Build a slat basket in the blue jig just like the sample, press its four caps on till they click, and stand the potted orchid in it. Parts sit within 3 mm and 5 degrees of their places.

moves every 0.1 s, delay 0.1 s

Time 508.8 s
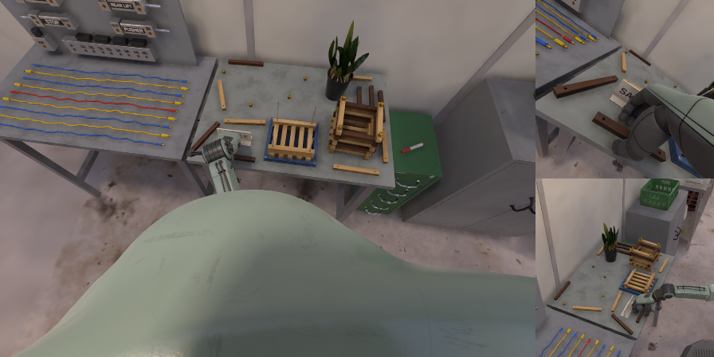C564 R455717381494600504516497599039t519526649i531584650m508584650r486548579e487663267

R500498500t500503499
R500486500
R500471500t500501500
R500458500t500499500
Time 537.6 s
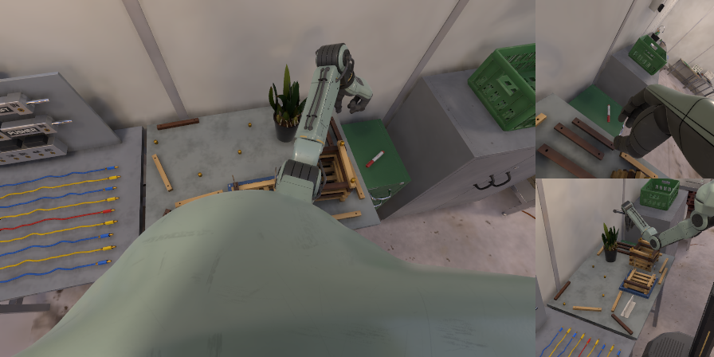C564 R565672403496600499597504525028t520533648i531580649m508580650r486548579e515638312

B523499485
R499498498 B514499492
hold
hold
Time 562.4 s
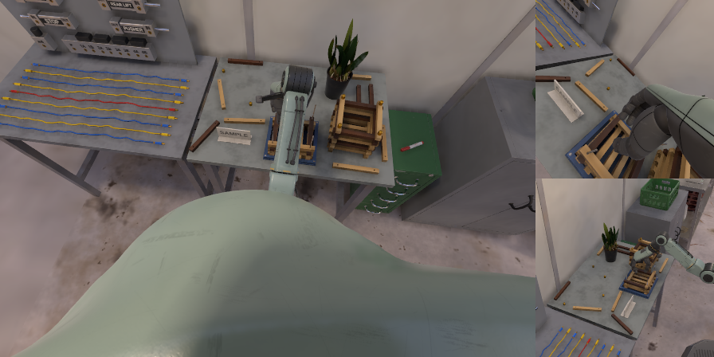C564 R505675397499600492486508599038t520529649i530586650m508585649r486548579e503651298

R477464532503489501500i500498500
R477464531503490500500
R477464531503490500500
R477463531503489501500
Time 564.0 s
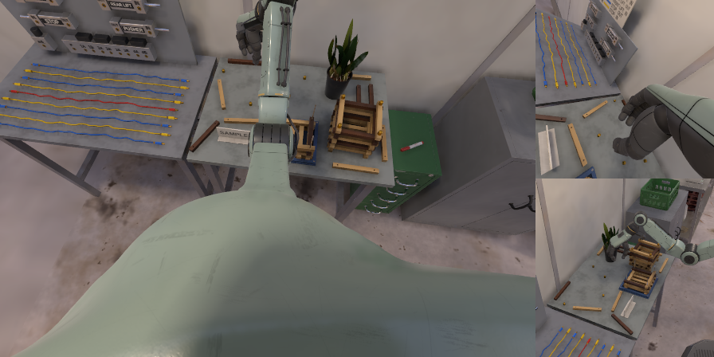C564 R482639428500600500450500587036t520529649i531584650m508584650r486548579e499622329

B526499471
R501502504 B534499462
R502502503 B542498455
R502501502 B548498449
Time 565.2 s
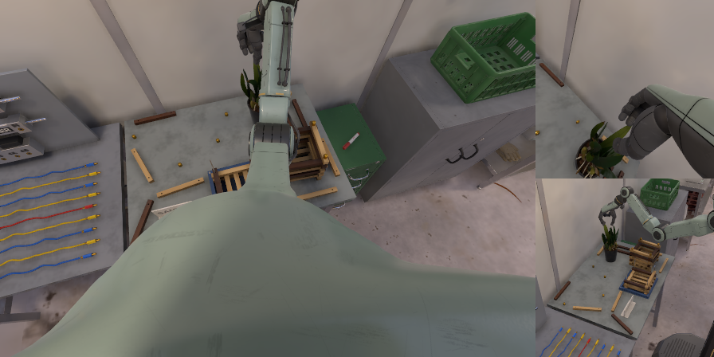C564 R483639428500600500450500587036t520529649i531584650m508584650r486548579e499622329

B542498456
B535498464
B527499471
R499498498 B518499482
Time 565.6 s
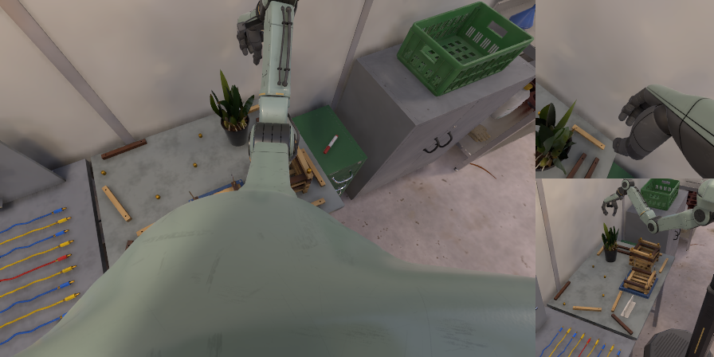C564 R483639428500600500450500587036t520529649i531584650m508584650r486548579e499622328

R498498497 B509499491
R498498497
hold
hold
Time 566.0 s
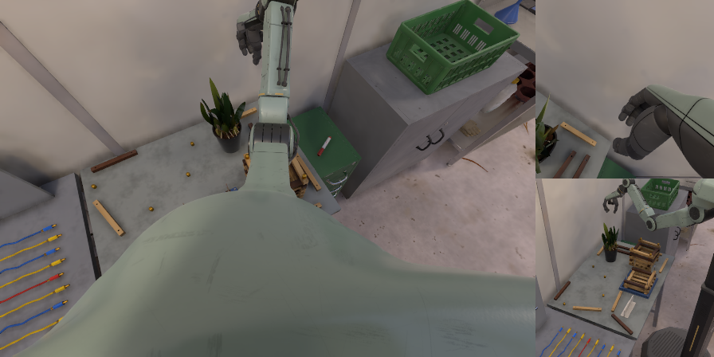C564 R482639428500600500450500587036t520529649i531584650m508584650r486548579e499622329

hold
hold
hold
hold
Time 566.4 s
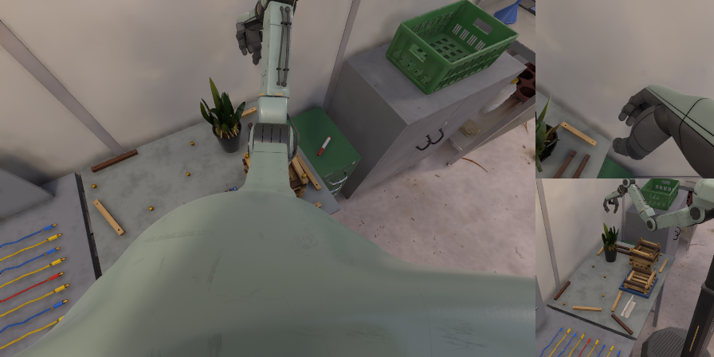C564 R482639428500600500450500587036t520529649i531584650m508584650r486548579e498622329

B500500500
R500502500
R500509500e500508500
R500517500e500517500
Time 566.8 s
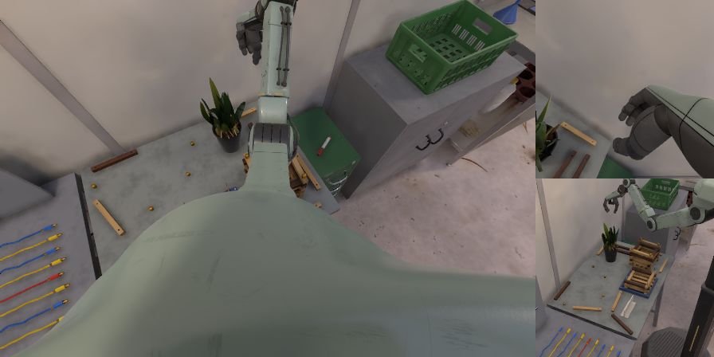C564 R482639428500600500450500587036t520529649i531584650m508584650r486548579e499622329

R500523500e500522500
R500524500e500523499
R500523500e500522499
R500522500e500521500
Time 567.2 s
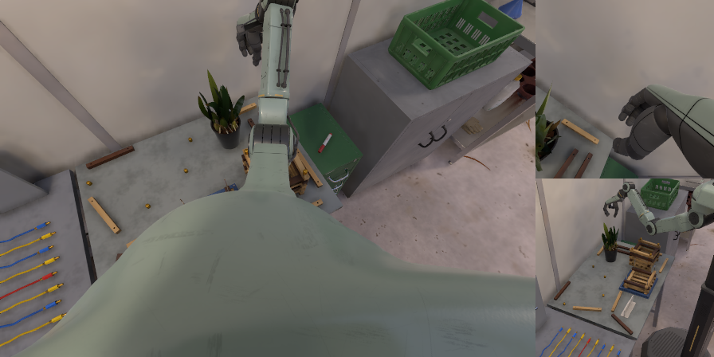C564 R482640428500600500450500587036t520529649i531584650m508584650r486548579e499623329

R500521500e500521500
R500521500e500521500
R500519500e500520500
R500518500e500519500
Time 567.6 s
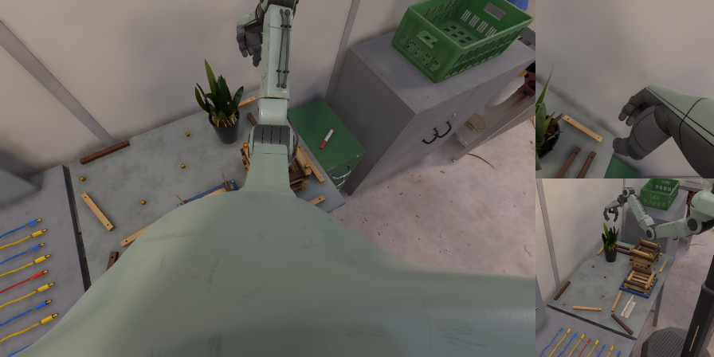C564 R482640428500600500450500587036t520529649i531584650m508584650r486548579e499624329

R500513500e500517502
R500506500
hold
hold
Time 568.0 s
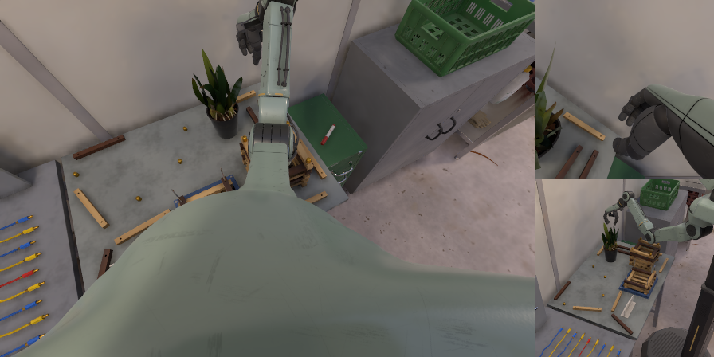C564 R482639428500600500450500587036t520529649i531584650m508584650r486548579e499622329

R500501499
hold
R500502500
R501513500
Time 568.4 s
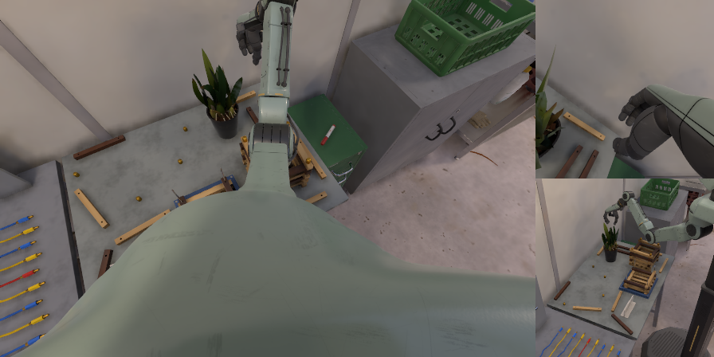C564 R482639428500600500450500587036t520529649i531584650m508584650r486548579e499622329

R502527500
R502540499
R503548499
R503552500500501500500
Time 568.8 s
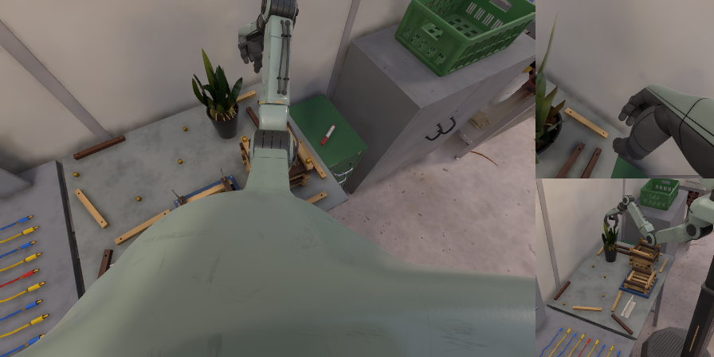C564 R483647428500600500450500587036t520529649i531584650m508584650r486548579e499626326

R503552500
R502547499
R502540499
R501528500
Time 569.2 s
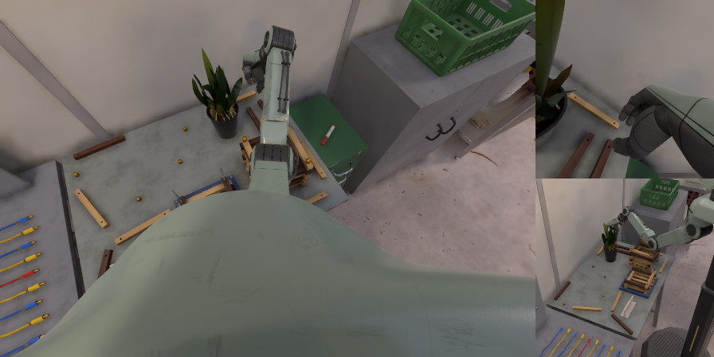C564 R484672428500600499451501587036t520529649i531584650m508584650r486548579e499632321

R500519500
R500510500
R500503499
hold
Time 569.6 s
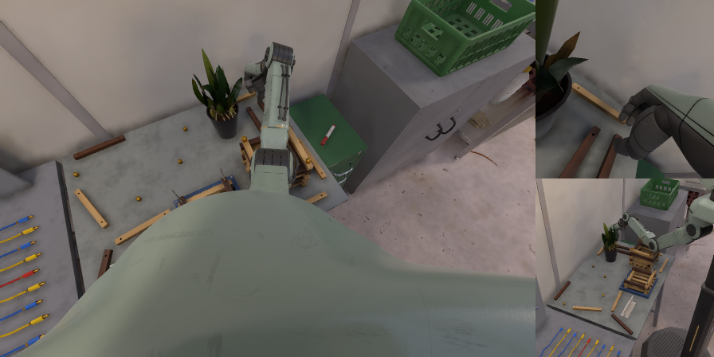C564 R485681428500600499451501587036t520529649i531584650m508584650r486548579e499634319

hold
hold
Rt500508501i498508501m498506500
Rt501512499i498509501
Rt501513499i498508501m498506500
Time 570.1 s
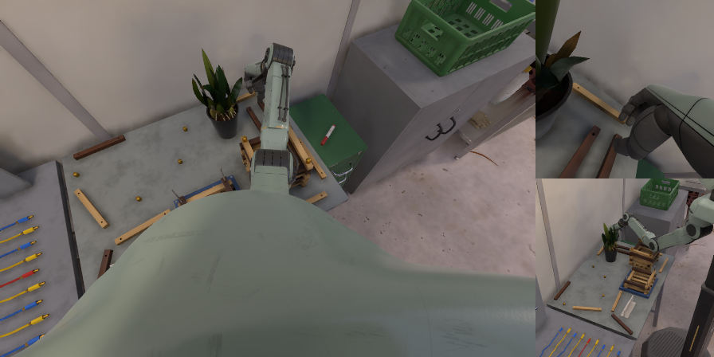C564 R485681428500600500451500587036t520529649i531584650m508584650r486548579e499634319

Rt502515497i498507500m498506500
Rt502513498i498506500m499506501
Rt502513497i499506499m499506500
Rt502512497i500506499m500506500
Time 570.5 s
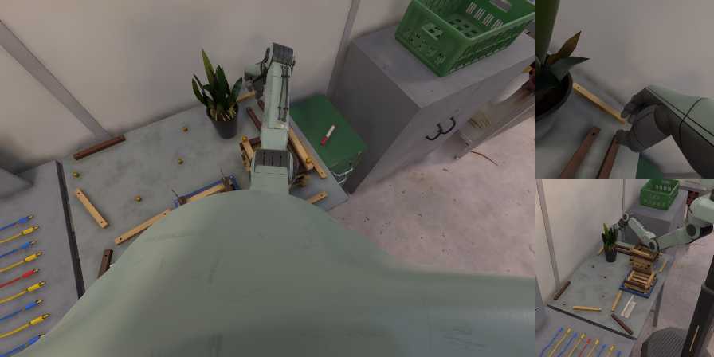C564 R485681428500600500451500587028t522547647i527596651m505594650r486548579e499634319

Rt502509497m500506499
Rm500505500
hold
Rt500501500
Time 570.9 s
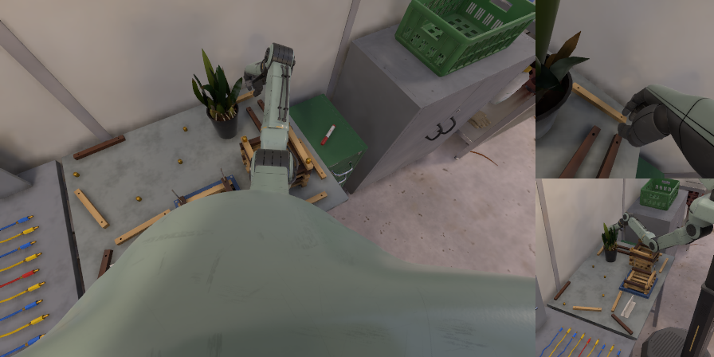C564 R485681428500600500451500587023t524559644i527601650m505601650r486548579e499634319

hold
R499501501
R497508504500499500500
R495515506501498500500
R496518505
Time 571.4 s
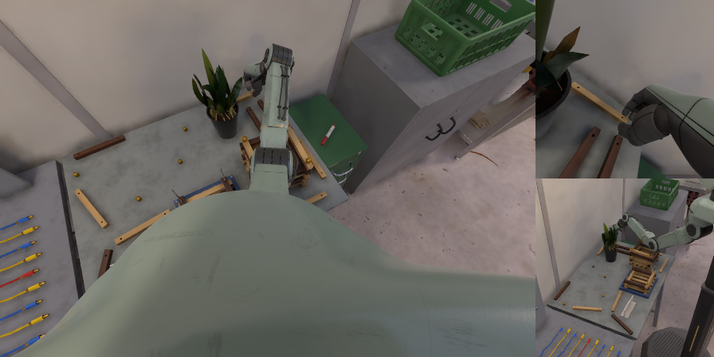C564 R484683429500600500450500587023t524560644i527602650m505602650r486548579e499634320

R499515503500499500500
R508508505
R516502509
R520501511
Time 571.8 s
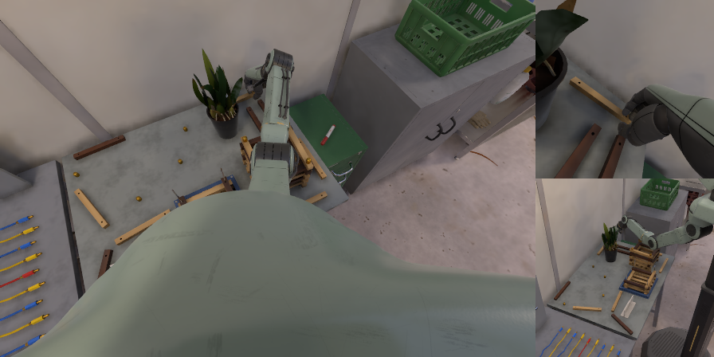C564 R485688432500600500449500586022t524560644i527602650m505602650r486548579e500631322

R521501512
R521501511
R518500510m499501500
R511498506
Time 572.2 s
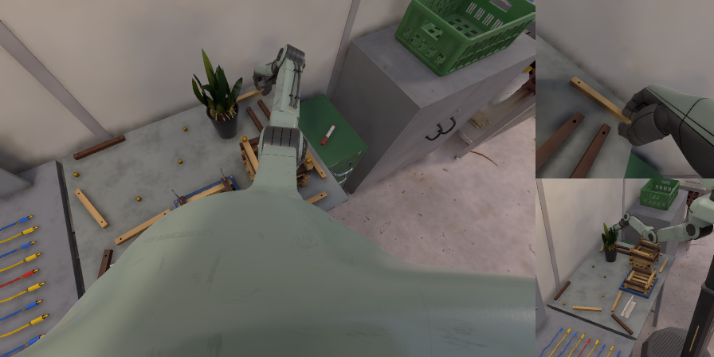C564 R494688437499600500449500586022t524560644i527602650m505602650r486548579e504624328

R503494502
R500486500
R499480500m501500500
R500486500
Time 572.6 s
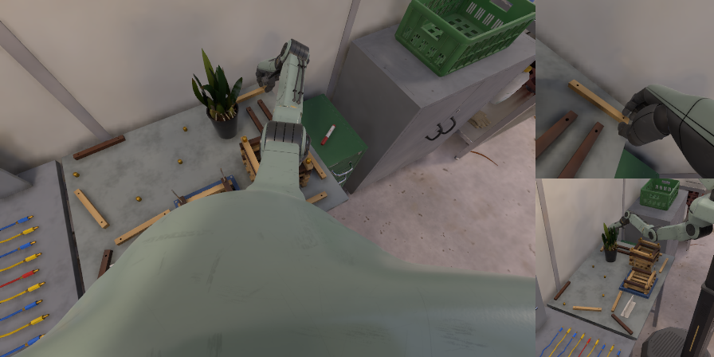C564 R496684438500600500449500586023t524560644i527602650m504602650r486548579e505621329

R500495500
hold
hold
R494486497t496469505i503497500m503497500
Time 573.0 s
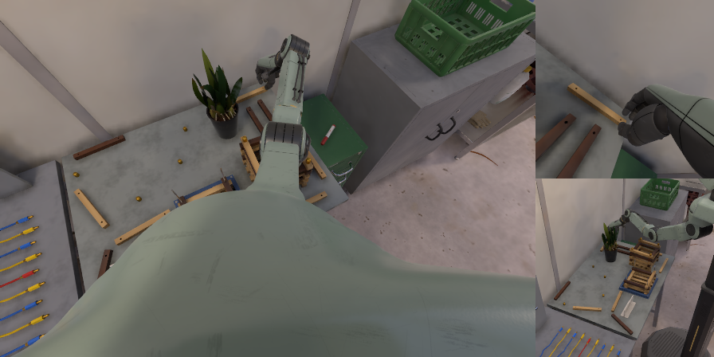C564 R496682438500600500449500586023t524560644i527602650m505602650r486548579e505622329

R487471495i503493500m503493500
R482460493t496473504i503490500m502490500
R479455491i501489500m500489500
R478452491i500489500m500489500
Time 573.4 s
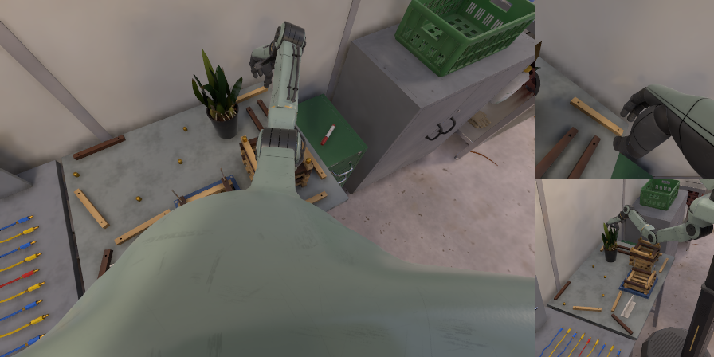C564 R490669435500600501449499586045t520530649i531594650m508594650r486548579e503625327

R478453491t500501500i500500501m500500499
R482461493t501508498i499500500m500499499r500501499
R486471495t500500499i500499500m500498500r500500501
R492483497t500498500i500494500m500496501r500500501
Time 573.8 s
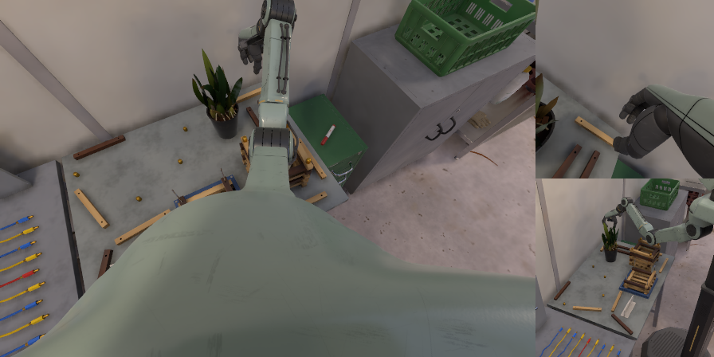C564 R482650432500600501449499586038t520533648i530589650m508590649r486548579e499624328

Rm500496501r500500501
R500500500t500501500i500499500m500499500
Rt501509499i500497499m500496499r500501497
Rt500499500i500499500m500498500r501500500 B501500500
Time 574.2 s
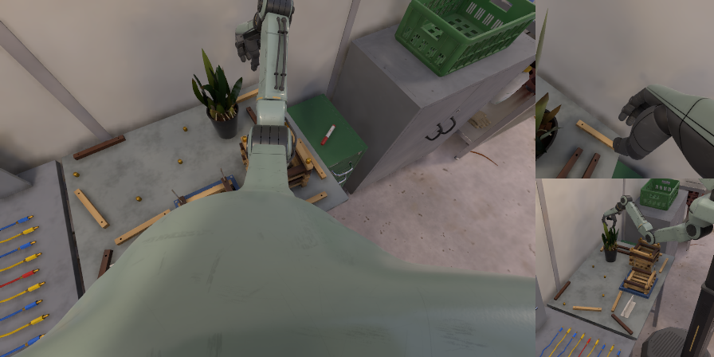C564 R480647431500600500449500586036t520530648i530584650m508585650r486548580e498623328

Rm500499500r500500501 B507500500
B516500500
Ri500501500 B519500501
B512500501
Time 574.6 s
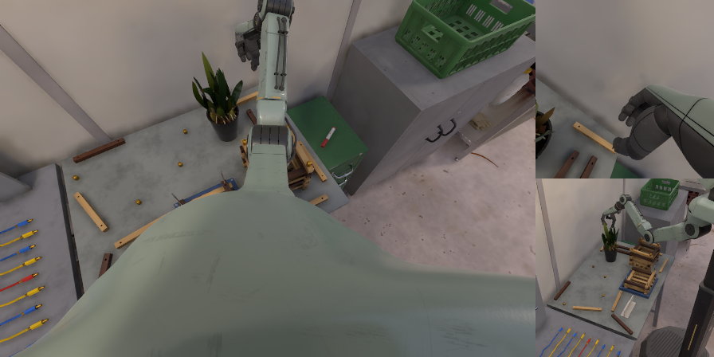C564 R480647432500600500449499586035t520529648i531583650m508584650r487549580e497623330

hold
hold
hold
hold
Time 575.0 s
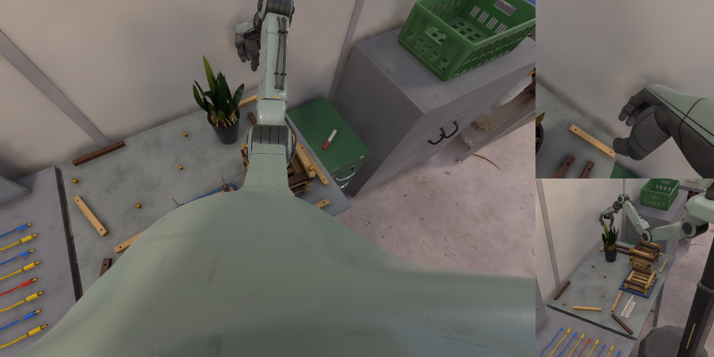C564 R480647432500600500449500586036t519529648i531584650m508584650r486549580e497623330

hold
hold
hold
hold
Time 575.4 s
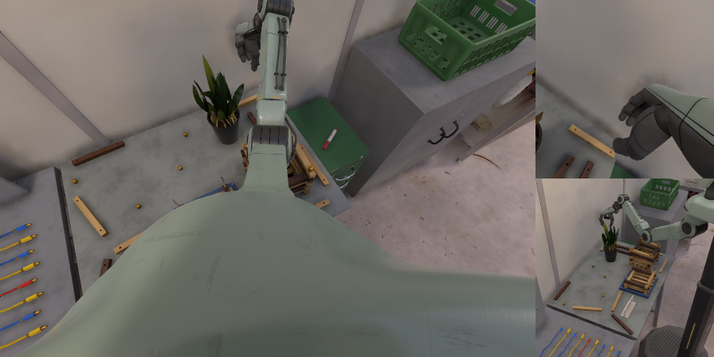C564 R480648431500600500449500586036t519529648i531584650m508584650r486549580e498623328

hold
R500512502
R499523503
R499528503
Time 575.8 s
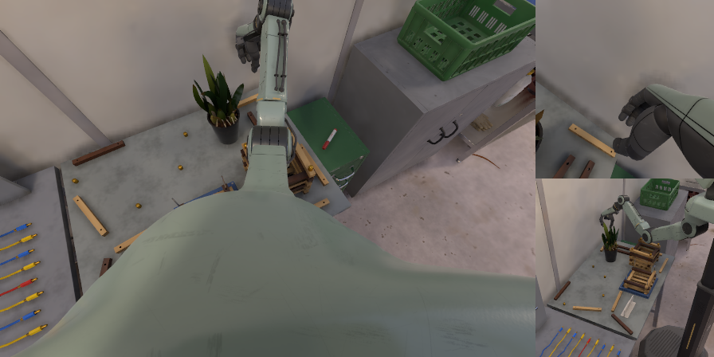C564 R480649431500600500449500586036t519529648i531584650m508584650r486549580e498624328

R500528503
R500529503
R500529503
R499529503
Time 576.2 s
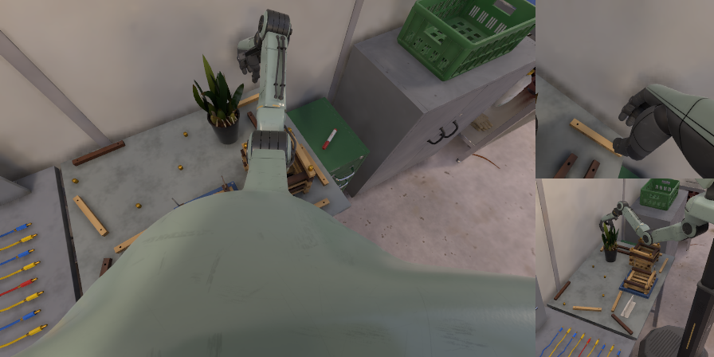C564 R480663433500600500449500586036t519528648i531584650m508584650r486549580e497626327

R499529503
R499528503
R500527502
R500522502
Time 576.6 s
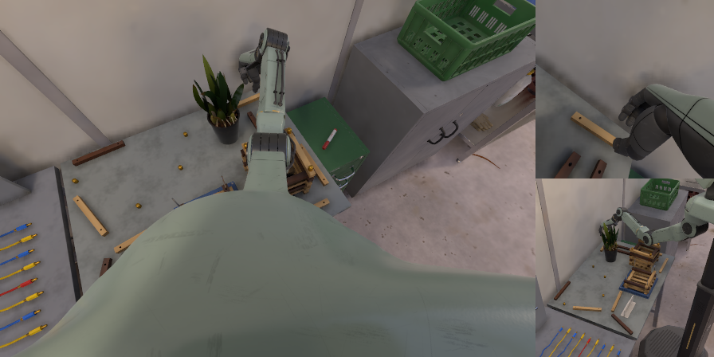C564 R480676434500600499449500586036t519528648i531584650m508584650r486549580e497627326

R500515502
R500507501
hold
hold
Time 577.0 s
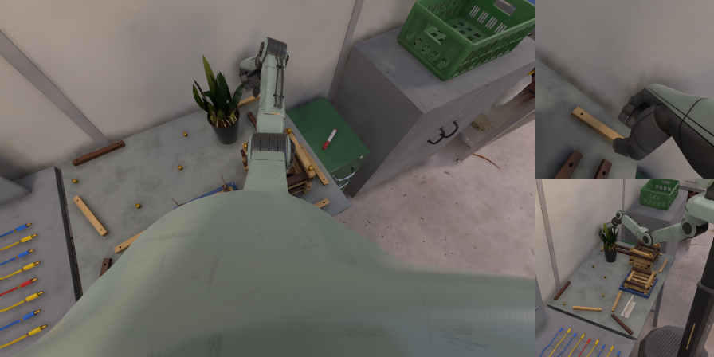C564 R480682435500600500449500586036t519528648i531584650m508584650r486549580e497627326

hold
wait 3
R499509499
R498519498
R499523498
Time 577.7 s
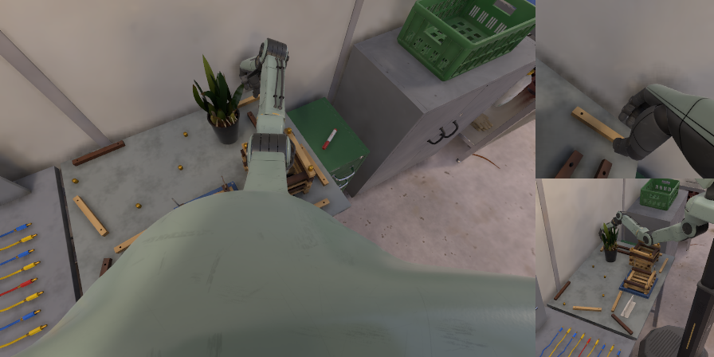C564 R480682435500600500449500586036t519528648i531584650m508584650r486549580e497627325

R500519500
R500511500
hold
hold
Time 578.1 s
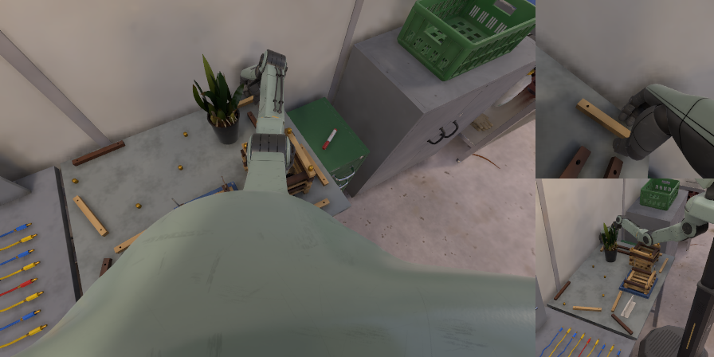C564 R479692434500600500449500586036t519528648i531584650m508584650r486549580e497627325

hold
Rt501509500i497496500m498496501
Rt501511500i498492498m498492497
Rt501514498i499492498m498492497
Rt502515497i500492498m499492497
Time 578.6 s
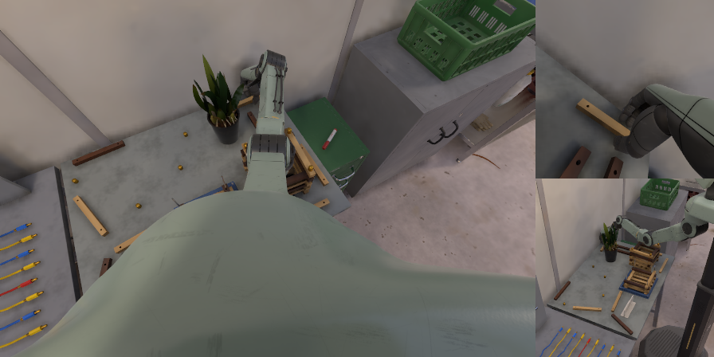C564 R479692434500600500449500586026t520535649i528580650m506580650r486549580e497627325

Rt502515497i500492498m499492497
Rt502514496i499492497m499492496
Rt501516495
Rt500517494m500492496
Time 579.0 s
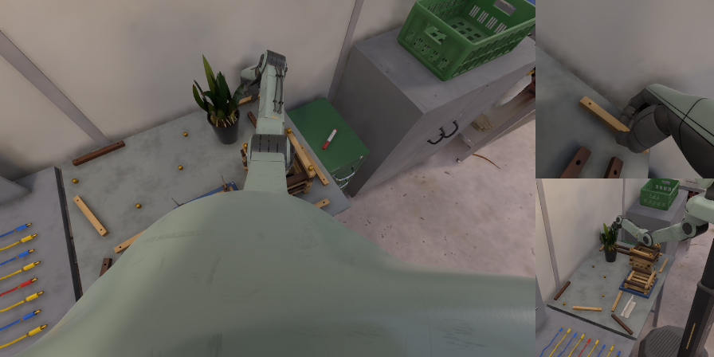C564 R479692434500600500449500586013t521543648i529575648m505574647r486549580e497628325

hold
Ri500492498m501493497
hold
hold
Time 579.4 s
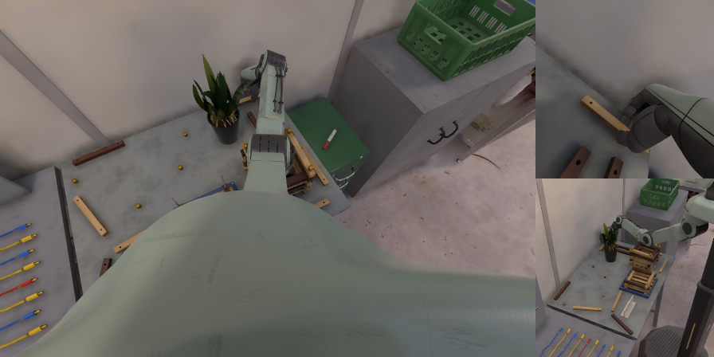C564 R479692434500600500449500586012t521543648i528576648m504574646r486549580e497627325

R500489500
R500476500
R500465500
R500461500
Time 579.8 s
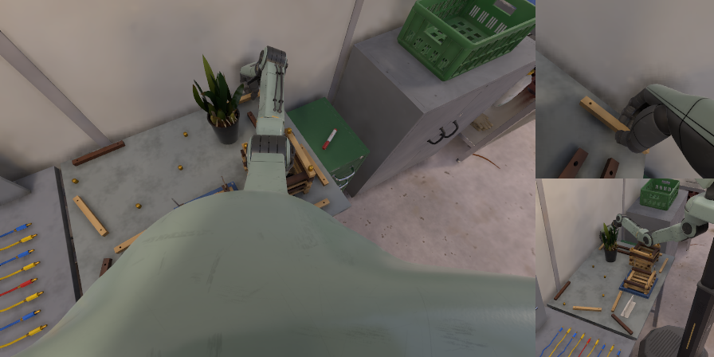C564 R479686434500600500449500586012t521543648i529576648m505574646r486549580e497628325

R500466500
R500476500
R500487500
hold
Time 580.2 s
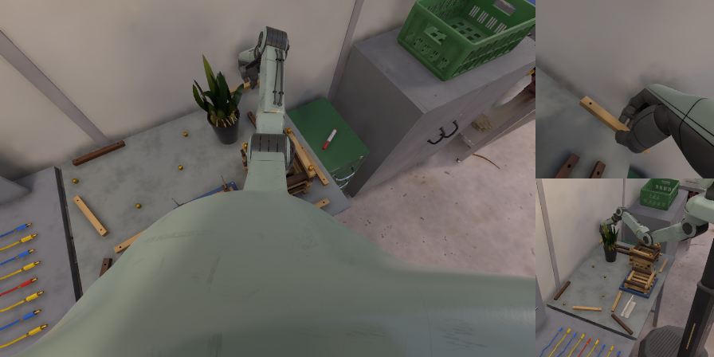C564 R479673434500600500449500586012t521543648i529576648m505574646r486549580e497627326

hold
hold
R500498500
R500492500e500492500
